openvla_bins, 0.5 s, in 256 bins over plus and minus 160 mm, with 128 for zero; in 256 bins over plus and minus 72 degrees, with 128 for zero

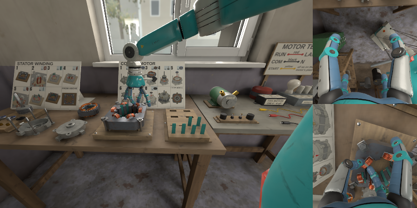R -97 -14 512, -3 92 40, -53 32 -78, 12, tips 0 -9 123, 75 0 122, 0 16 123, -77 0 122. L -382 -155 22, 0 90 44, 75 -29 59, 126, tips 0 73 123, 73 0 123, 0 -73 123, -73 0 123. Head -41 26. Camera 291, 0 -90 -44

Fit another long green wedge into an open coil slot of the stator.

184 114 97 129 115 121 49 128 122 128 143 128 119 128 130 128 115 128 119 128 128 128 128 128 128 255 128 128 128 128 128 128 128 128 128 128 128 128 128 128
